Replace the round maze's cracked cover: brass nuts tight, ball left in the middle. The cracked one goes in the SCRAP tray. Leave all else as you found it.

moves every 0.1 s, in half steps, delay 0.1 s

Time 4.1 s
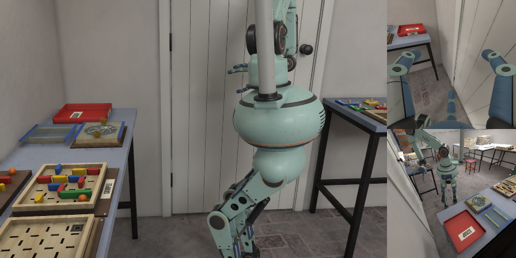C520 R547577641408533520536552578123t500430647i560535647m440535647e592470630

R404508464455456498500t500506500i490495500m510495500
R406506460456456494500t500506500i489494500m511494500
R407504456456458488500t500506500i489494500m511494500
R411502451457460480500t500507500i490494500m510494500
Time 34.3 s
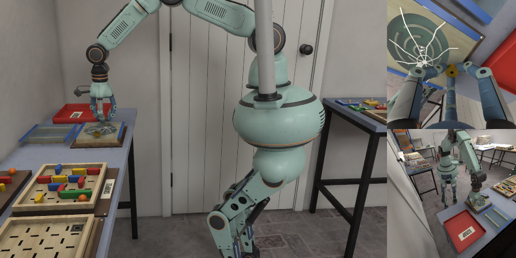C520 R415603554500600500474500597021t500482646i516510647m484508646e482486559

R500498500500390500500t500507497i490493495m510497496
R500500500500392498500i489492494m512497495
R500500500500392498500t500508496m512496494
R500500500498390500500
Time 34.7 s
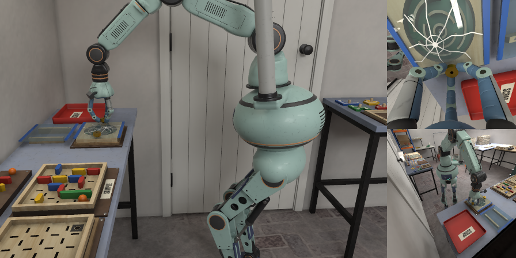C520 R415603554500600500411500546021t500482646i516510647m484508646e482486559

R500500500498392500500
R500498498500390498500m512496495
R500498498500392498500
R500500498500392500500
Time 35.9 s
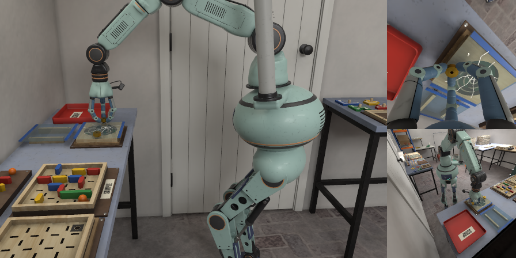C520 R415603554500600500542500409021t500482646i517509647m485509646e483486559

R500500500500392500500
R500500500500392498500
R500498500500398500500
R500494500500438500500
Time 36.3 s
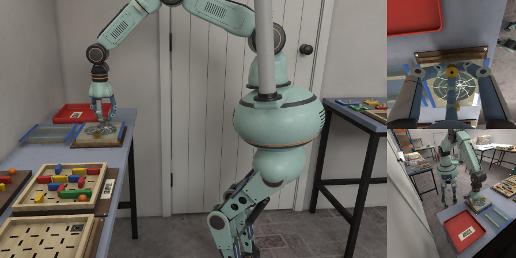C520 R415603554500600500595500469021t500482646i517509647m485509646e482486559

R500490500500480500500
R500490500500496500500
R500490500
hold
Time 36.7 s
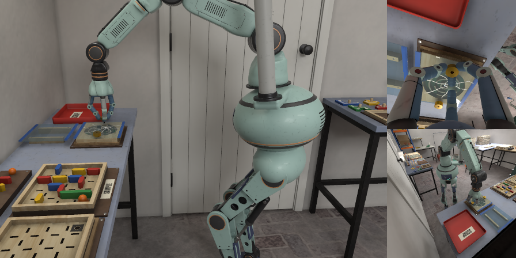C520 R415601554500600500599500487021t500482646i517509647m485509646e483485559

Rt500508497m510496495
hold
hold
R503488503500506500500
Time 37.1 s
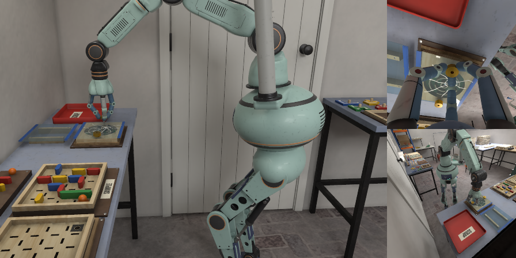C520 R415601554500600500599500487021t500482646i517509647m485509646e483485559

R505480507500516500500
R509482514500550500500
R514492520500584500500
R517496524500602500500
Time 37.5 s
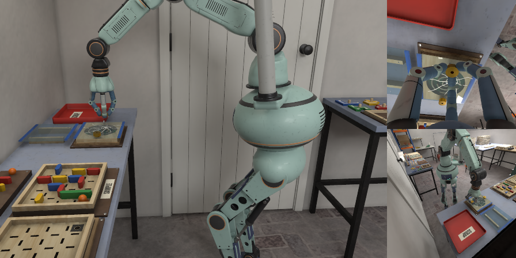C520 R416598555500600500595500470021t500482646i517509647m485509646e484482560

R517498524502606500500
R517500524502606500500
R519502527500608500500
R519500527500606500500
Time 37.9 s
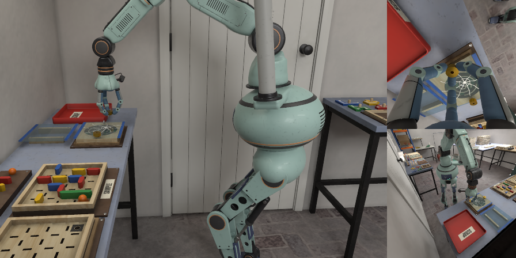C520 R419598561500600500545500411021t500482646i517509647m485509646e486479563

R519498527500606500500i487494494m510495496
R519500525500608500500
R517502524502608500500
R516502522502608500500
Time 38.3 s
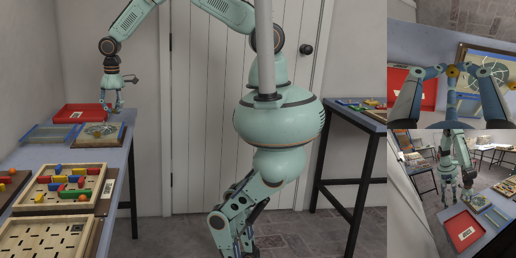C520 R424598567500600500457500410021t500482646i517509647m485509647e488476567

R516506522500606500500
R516518522500594500500
R516532522500574500500
R511546515500540500500
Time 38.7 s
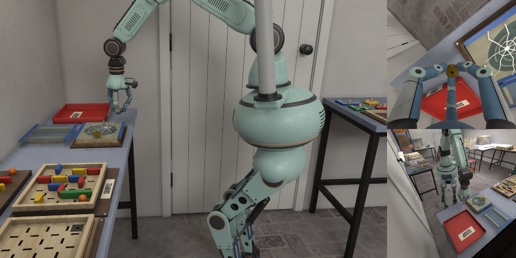C520 R427601572500600500407500463021t500482646i517509647m485509647e488476570

R505554507500514500500
R500542500
R500528500t500506498i490495496m508496496
R500512500500500502500t500502499i497498499m503499499
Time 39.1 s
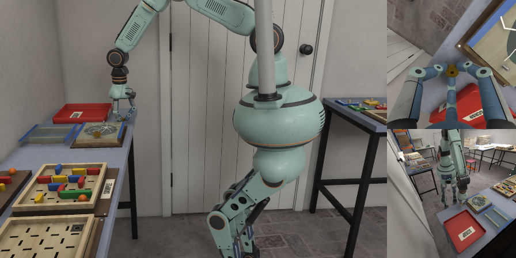C520 R428610574500600500403500474021t500482646i517509647m484509647e486482570

Rt500499500i501500500m499501500
Rt500497500i503501500m497502500
Rt500496500i503502500m496502500
hold
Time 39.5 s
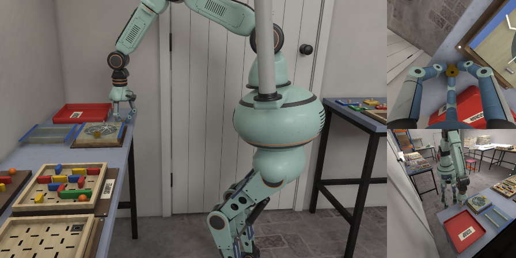C520 R428611574500600500403500474026t500480646i519510647m482510647e485482571

Rm497502500
Rt500499500i501501499
Rt500499500
Rt500499500
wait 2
R500484500t500497500i502501500m498501499
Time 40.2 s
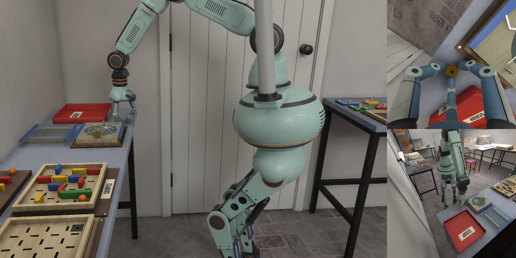C520 R428611574500600500403500474032t500477646i521512646m479512647e485482571

R500464500
R498436498m498501500
R497416493500506498500
R495422476500532500500
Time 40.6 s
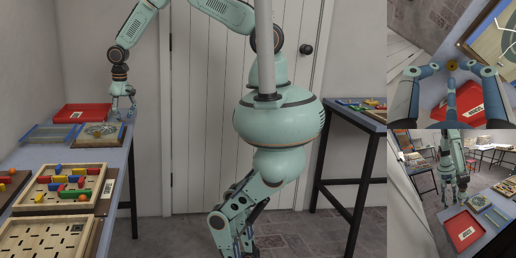C520 R428601573499600500403499475037t500474646i523513646m477513646e490474570

R493448457500562500500
R489474440500586500500
R487490431500602500500
R486498425500610500500
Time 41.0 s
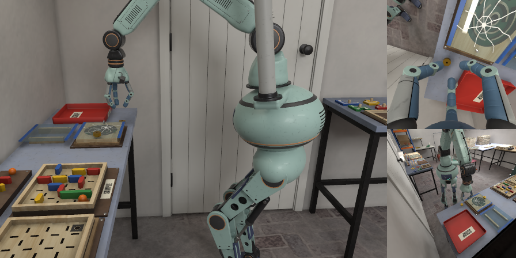C520 R426591563500600500403500526037t500474646i523513646m477514647e492470563

R485500423500612500500
R485502423500612500500
R486502425500610502500
R486500425500612502500
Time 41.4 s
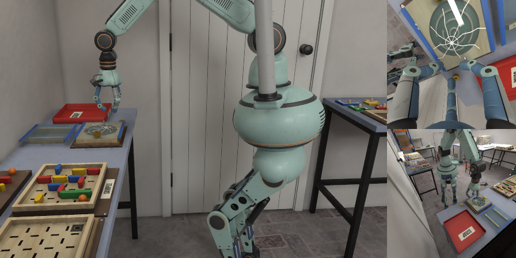C520 R423591546500600500455500589037t500474646i523513646m477514647e490473555

R486500425500610502500
R486500425500608502500
R487500423500612500500
R487502429500608500500
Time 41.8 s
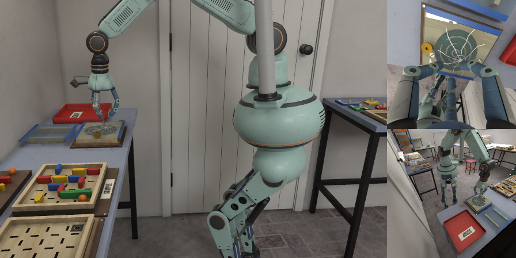C520 R421591530500600500536500593037t500474646i523513646m477514647e488477546

R489504438500598502500
R492508455500566502500
R496512474500536500500
R498510489500514500500
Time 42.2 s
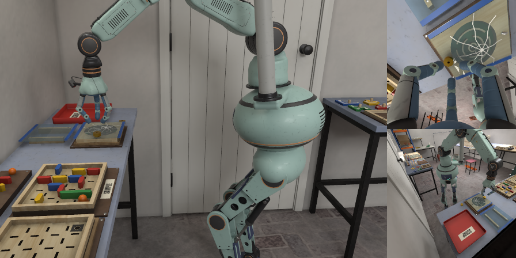C520 R419592517500600500583500556037t500474646i523513646m477514647e486481541

hold
hold
hold
hold
R500508500
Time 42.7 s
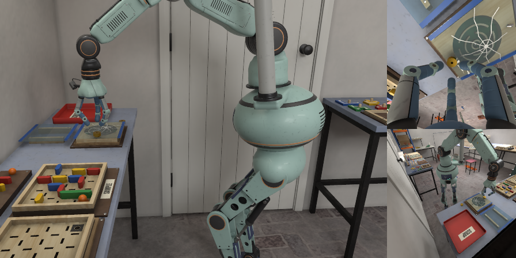C520 R418593517500600500585500553037t500474646i523513646m477514647e486481540

R502520500
R504534501
R504540499t500504500i496498500m504497500
R504536499
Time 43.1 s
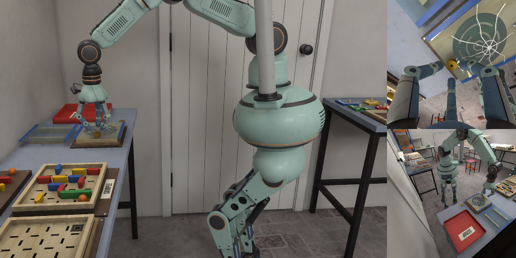C520 R419600517500600500585499553036t500474646i522513646m477513647e485485540

R500526500t500504500i496498500m504497500
R500516502t500504500i496498500m505498500
R500508500t500504500i496498500m505498500
Rt500504500i496498500m505498500
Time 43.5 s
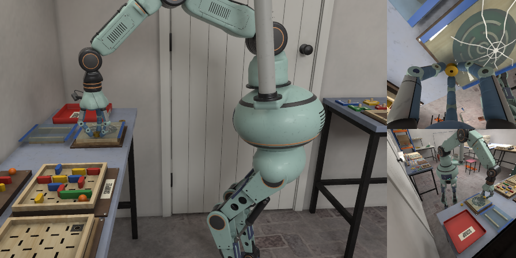C520 R419604517500600500585500553025t500480646i518511647m483510647e484487540

Rt500499500i501500500m505497500
Rt500501500i498498499m502498499
R500500500t500505498i493496497m505496497
Rt500507497i491495496m507496496
Ri491495496
R500500500500492500500i492495496
